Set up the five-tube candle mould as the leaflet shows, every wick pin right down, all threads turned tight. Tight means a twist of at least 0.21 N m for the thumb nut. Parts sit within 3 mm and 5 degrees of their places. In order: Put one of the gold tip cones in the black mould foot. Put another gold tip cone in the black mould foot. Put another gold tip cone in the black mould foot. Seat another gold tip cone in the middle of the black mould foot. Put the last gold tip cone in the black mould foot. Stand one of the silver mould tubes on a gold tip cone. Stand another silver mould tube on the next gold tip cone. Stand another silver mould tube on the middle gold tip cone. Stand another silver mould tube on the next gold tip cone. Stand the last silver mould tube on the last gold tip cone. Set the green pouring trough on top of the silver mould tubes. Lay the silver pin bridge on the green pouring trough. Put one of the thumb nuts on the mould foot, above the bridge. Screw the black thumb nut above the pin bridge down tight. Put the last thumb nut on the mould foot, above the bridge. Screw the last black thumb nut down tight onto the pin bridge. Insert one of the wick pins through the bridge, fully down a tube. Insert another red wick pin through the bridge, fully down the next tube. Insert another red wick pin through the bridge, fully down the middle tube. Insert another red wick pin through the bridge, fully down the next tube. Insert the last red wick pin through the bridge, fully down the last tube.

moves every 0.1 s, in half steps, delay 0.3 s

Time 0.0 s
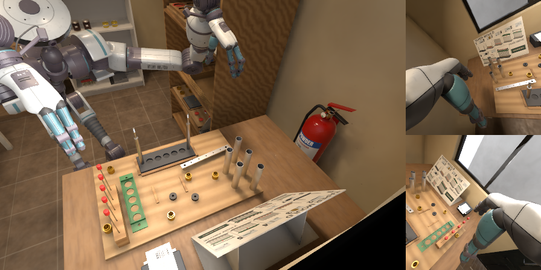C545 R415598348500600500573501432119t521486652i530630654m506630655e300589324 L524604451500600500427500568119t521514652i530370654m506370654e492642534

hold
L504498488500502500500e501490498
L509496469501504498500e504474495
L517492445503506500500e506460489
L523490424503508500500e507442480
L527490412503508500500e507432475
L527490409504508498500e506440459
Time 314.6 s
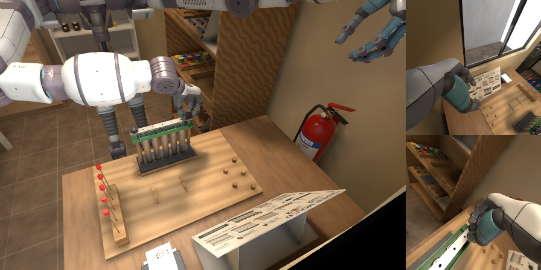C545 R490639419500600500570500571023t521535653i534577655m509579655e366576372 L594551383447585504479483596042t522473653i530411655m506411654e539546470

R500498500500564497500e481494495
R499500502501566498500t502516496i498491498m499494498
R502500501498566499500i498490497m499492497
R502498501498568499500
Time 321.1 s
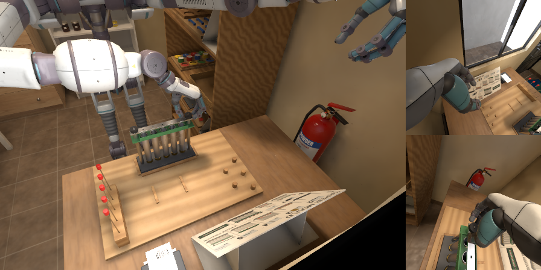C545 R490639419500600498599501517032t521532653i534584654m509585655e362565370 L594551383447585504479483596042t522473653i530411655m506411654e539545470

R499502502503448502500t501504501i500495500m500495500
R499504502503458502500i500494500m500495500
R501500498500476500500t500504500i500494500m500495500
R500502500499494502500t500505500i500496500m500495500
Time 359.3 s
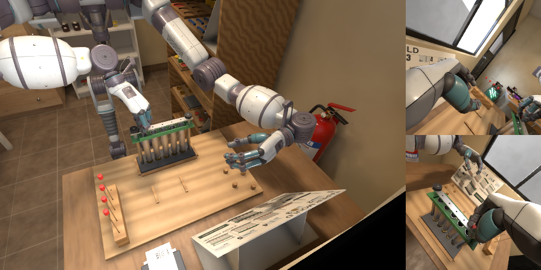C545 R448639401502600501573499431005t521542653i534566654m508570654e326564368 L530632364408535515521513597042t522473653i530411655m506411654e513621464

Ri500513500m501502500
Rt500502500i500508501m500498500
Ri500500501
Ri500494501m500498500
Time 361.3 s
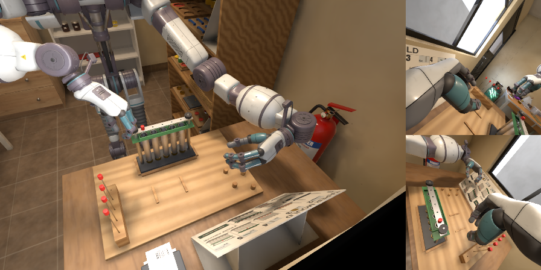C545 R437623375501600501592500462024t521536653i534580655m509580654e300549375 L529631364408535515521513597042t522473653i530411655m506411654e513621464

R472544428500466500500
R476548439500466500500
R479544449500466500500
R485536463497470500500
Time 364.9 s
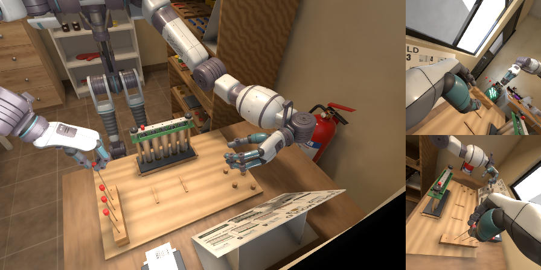C545 R425627348500600500599500515003t522546653i534569655m509570654e295556376 L530631364408535515521513597042t522473653i530411655m506411654e513621464

R549420558500522500500e521444499
R550424566500522500500e524444498
R548432572500522500500t499505499m499497498e528444496
R547436576501522498500e532444497
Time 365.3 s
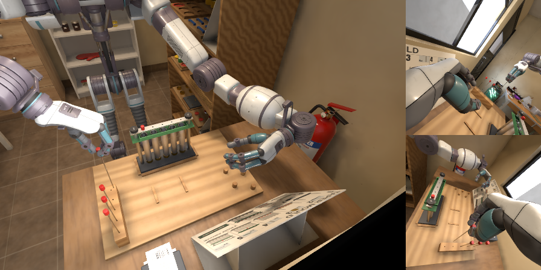C545 R430616354500600500600500503003t522546653i534569655m509570655e296548376 L529631364408535515521513597042t522473653i530411655m506411654e513621464

R545442582501520498500e536444500
R544446587500520500500
R542454593500520500500
R543462596500518500500
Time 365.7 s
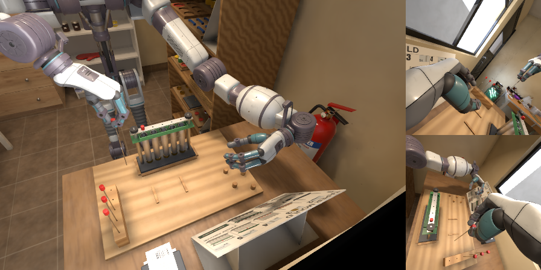C545 R441601369500600501599500486003t521546653i534569655m509570654e302536375 L530632364408535515521513597042t522473653i530411655m506411654e513621464

R543468596500514500500e561452499
R539474590500512500500e562452502
R528486572500510500500e552466502
R518496549501508498500e537480501
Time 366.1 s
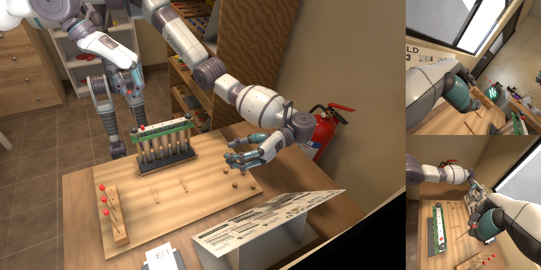C545 R450591388500600501596500472003t521546653i534569655m508570654e312526375 L529632364408535515521513597042t522473653i530411655m506411654e513621464

R507500523e520492500
Re504498501
hold
hold
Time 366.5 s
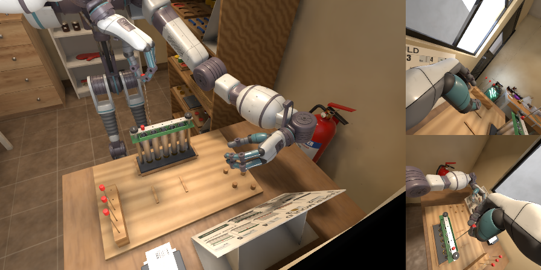C545 R456588404500600500594500465003t521546653i534569655m508570654e323518375 L530632364408535515521513597042t522473653i530411655m506411654e513621464

hold
R502500501
hold
R502500501
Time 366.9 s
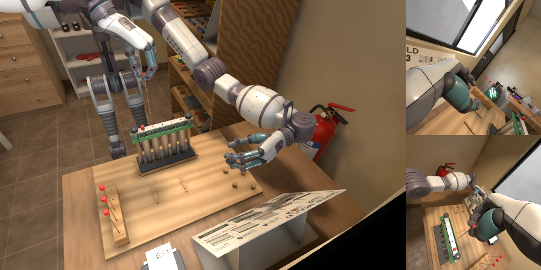C545 R456587404500600501593500464003t521546653i534569655m508570654e324517375 L529631364408535515521513597042t522473653i530411655m506411654e513621464

hold
hold
R500508500503502502500
R498516499506502502500
R500518497506500502500
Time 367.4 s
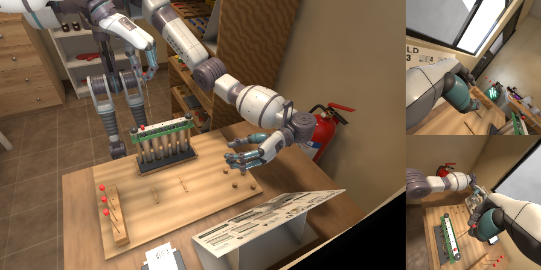C545 R457587405500600501593500464003t521546653i534569655m508570654e324518375 L530631364408535515521513597042t522473653i530411655m506411654e513621464

R500514497
R498508499
hold
hold
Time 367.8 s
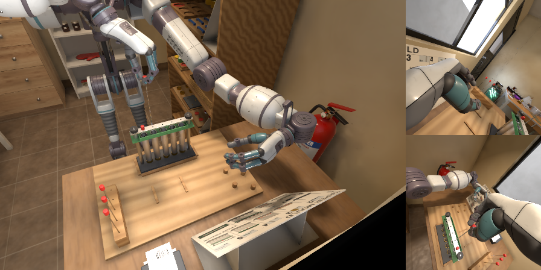C545 R456590404499600504593503464003t521546653i534569655m508570654e324519375 L530632364408535515521513597042t522473653i530411655m506411654e513621464

hold
hold
hold
hold
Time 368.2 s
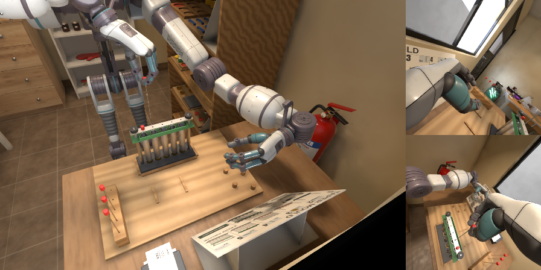C545 R456591405499600504593503464003t521546653i534569655m508570654e324520375 L530631364408535515521513597042t522473653i530411655m506411654e513621464

R500500497
hold
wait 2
R503500502
R505500504
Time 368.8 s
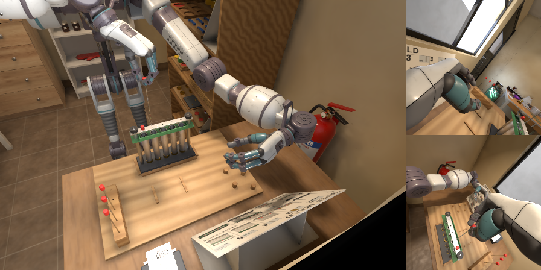C545 R456591404499600504593503464003t521546653i534569655m508570654e324520375 L530631364408535515521513597042t522473653i530411655m506411654e513621464

hold
hold
hold
R501502498
hold
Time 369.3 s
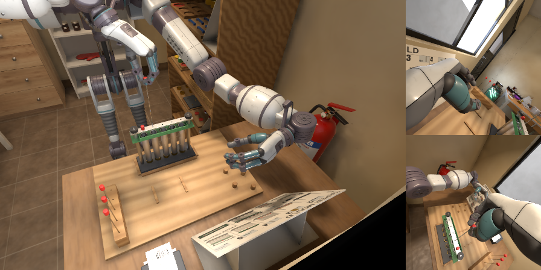C545 R457591404499600504593503464003t521546653i534569655m508570654e325520374 L530632364408535515521513597042t522473653i530411655m506411654e513621464

R503506500
R502506501
R500508500
R500506500
R500504500
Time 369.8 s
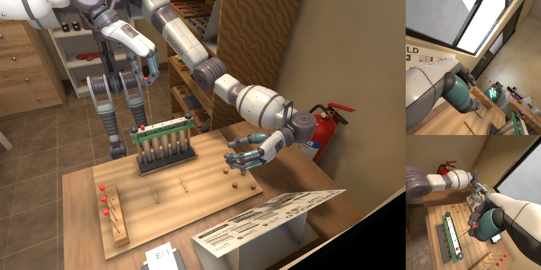C545 R457592404499600504593503464003t521546653i534569655m508570654e325520374 L530631364408535515521513597042t522473653i530411655m506411654e513621464

hold
hold
R498518499
R497540500
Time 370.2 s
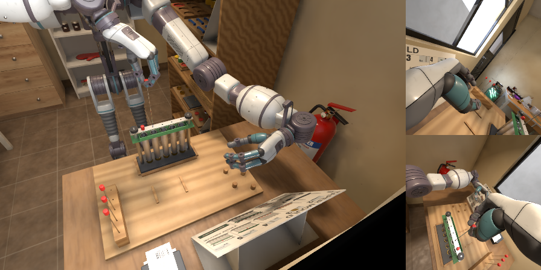C545 R457593404499600504593503464003t521546653i534569655m508570654e325521374 L530631364408535515521513597042t522473653i530411655m506411654e513621464

R496564499501500498500e499534489
R494578498501500496500e497546488
R494588498e500554487
R494590501500500497500e505560486
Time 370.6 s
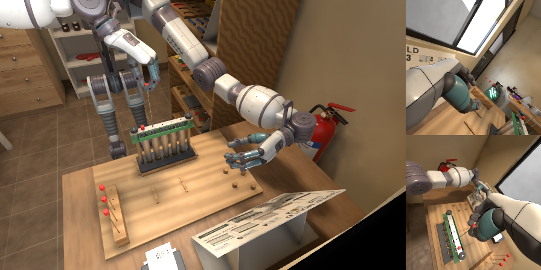C545 R457598405499600504593503464003t521546653i534569655m508570654e326524373 L530632364408535515521513597042t522473653i530411655m506411654e513621464

R499588502e507558488
R499590502e511560489
R500576500e509552492
R500562500i499496499m501498500e506544495
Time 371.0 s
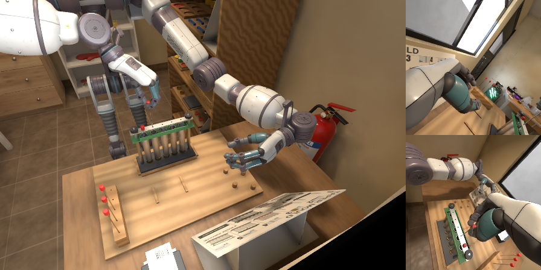C545 R456617404501600505593501464003t521546653i534569655m508570654e326534371 L530631364408535515521513597042t522473653i530411655m506411654e513621464

R500548500e505534496
R499540502
R499536502
R500530500
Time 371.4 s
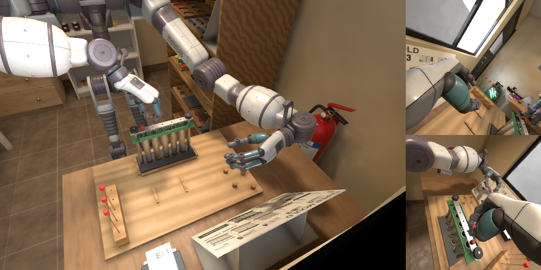C545 R456632404501600505593501464003t521546653i534569655m509570654e328545369 L530631364408535515521513597042t522473653i530411655m506411654e513621464

R500518500
R500508500
hold
hold
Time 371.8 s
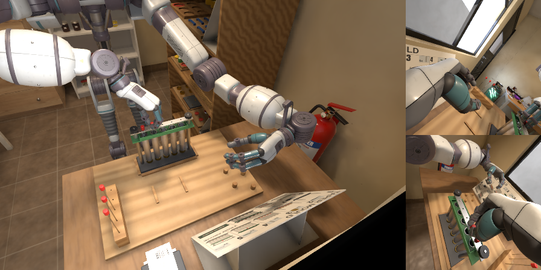C545 R456639404501600505593501464003t521546653i534569655m509570654e329551368 L530631364408535515521513597042t522473653i530411655m506411654e513621464

Rt500504499i500498499
Rt500501500i500499500m500499500
Rt500499500i500501500m500501500
hold
Rt500499500i500502500m500502500
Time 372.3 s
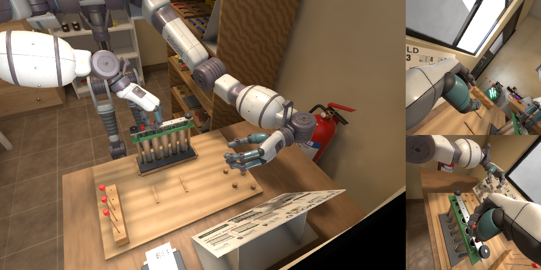C545 R456639404501600505593501464003t521546653i534568655m509570654e329552368 L530632364408535515521513597042t522473653i530411655m506411654e513621464

Rt500499500
Rt500497500i500504500m500504500
Rt500492500i500510500m500508500
Rt501491499i500511500m500509500
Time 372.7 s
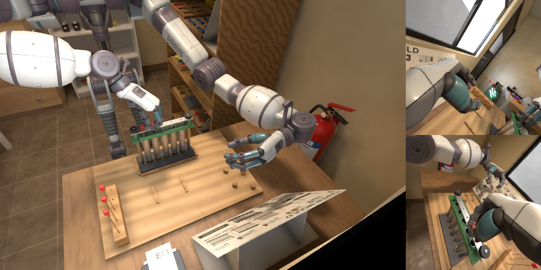C545 R456639404501600505593501464005t521544653i534569654m509571654e329552368 L530632364408535515521513597042t522473653i530411655m506411654e513621464

Ri500510500m500505500
Rt501499500i500507500m500500501
Rm500498500
Ri500501500
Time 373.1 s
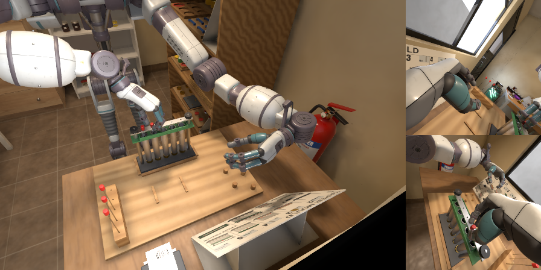C545 R456639404501600505593501464022t521537653i534578654m509580654e329552368 L530632364408535515521513597042t522473653i530411655m506411654e513621464

Rt500501500i500499501
Rt500501500i500498501
Ri500497500
R500500500i500497500
R498488499i500497500
R498472496500496500500t500498500i500499500m500502500
R491460483500492500500i500501500e478458506
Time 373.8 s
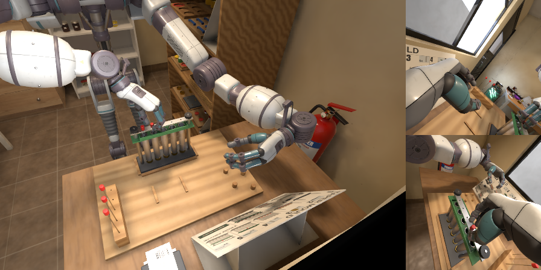C545 R456639404501600505593501464022t522537653i534582655m509578654e329552368 L530631364408535515521513597042t522473653i530411655m506411654e513621464

R480456467499488502500i500501500
R467452444499484502500
R458456427500482500500
R455470410500484500500
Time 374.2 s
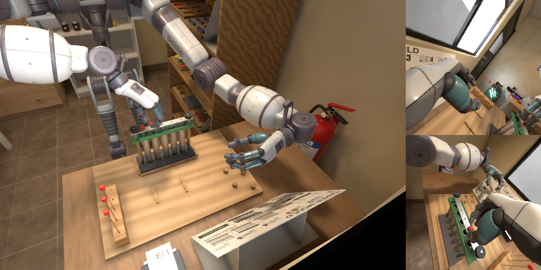C545 R455634403501600505594501466023t522536653i534579655m509580654e326547369 L530631364408535515521513597042t522473653i530411655m506411654e513621464

R457488402500484500500e445480516
R461506400499486502500
R465514400499488502500
R465520400499488502500
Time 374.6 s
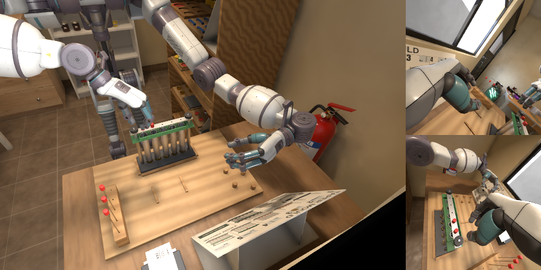C545 R447626389501600503597500478024t521536653i534580655m509580654e313539372 L530631364408535515521513597042t522473653i530411655m506411654e513621464

R467522399498488499500
R467526399498488499500
R467528402497488500500e490536500
R469528403497488500500e497536498
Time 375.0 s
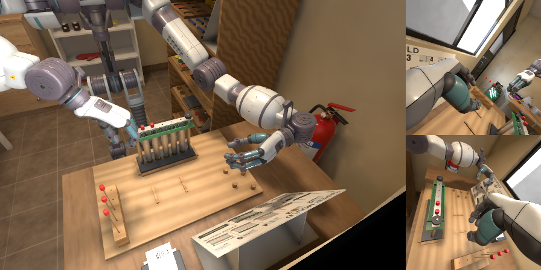C545 R440628368500600503599500488024t521536653i534580655m509580654e305540374 L530632364408535515521513597042t522473653i530411655m506411654e513621464

R471526410497488500500e500538497
R477528432499490502500
R485520453497494500500
R494512478497496500500
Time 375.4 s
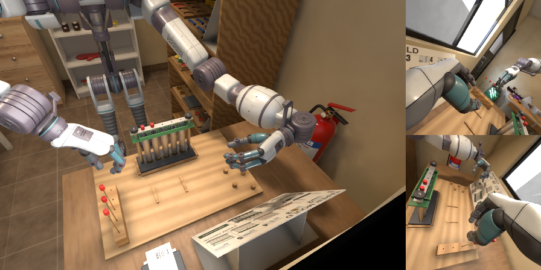C545 R433633346501600502600499497024t521536653i534580655m509580654e302549374 L529631364408535515521513597042t522473653i530411655m506411654e513621464

hold
R500500500500500500500
L500500500
hold
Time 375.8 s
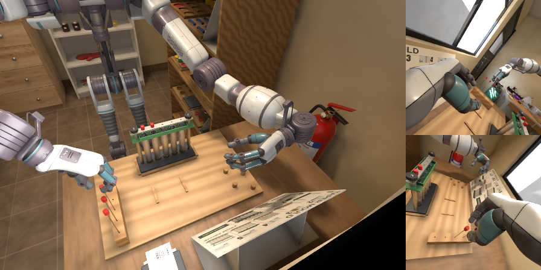C545 R429638335501600501600499502024t521536653i534580655m509580654e303555373 L530631364408535515521513597042t522473653i530411655m506411654e513621464

R499502502
R499510512
R499518522t500502500i500498500m500499500
R499528517t500505500i500494500m500496500
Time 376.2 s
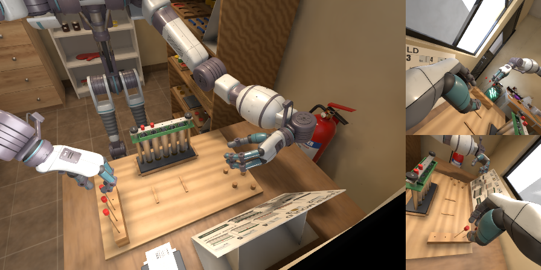C545 R429638335501600501600499502024t521536653i534580655m509580654e303555373 L530631364408535515521513597042t522473653i530411655m506411654e513621464

R500528507
R500520500t500504500i500494500m500495500
R500508500t500504500i500494500m500495500
R503500500t500504500i500494500m500495500
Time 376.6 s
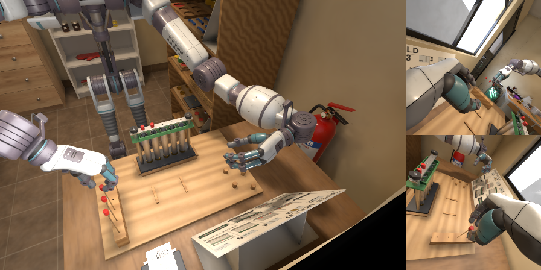C545 R429641338500600501600500502021t522537653i534578655m509579654e302556373 L529631364408535515521513597042t522473653i530411655m506411654e513621464

Rt500504500i500494499m500495500
Rt500504500i500494499m500495500
Rt500501500i500499500m500499500
R501500498t500504499i499499500m500499499e504492498
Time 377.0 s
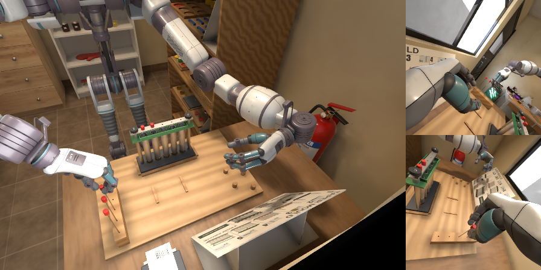C545 R429644338500600501600499502008t522543653i534570655m509573654e303558373 L530631364408535515521513597042t522473653i530411655m506411654e513621464

Rt500506498i499499499m499498498
Rt500507498i499496499m499496498
Rt500504499i500497499m500497499
R500500500
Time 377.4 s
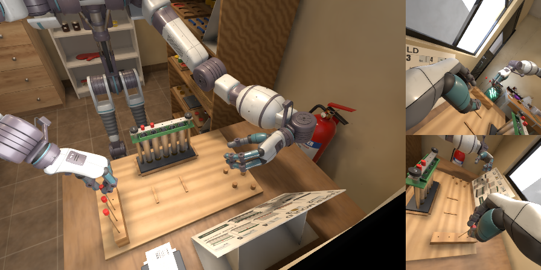C545 R429644338501600501600499502005t522544654i534567655m509571655e303557373 L529632364408535515521513597042t522473653i530411655m506411654e513621464

Rm500497499
Ri500499500
R500498500
R500482500
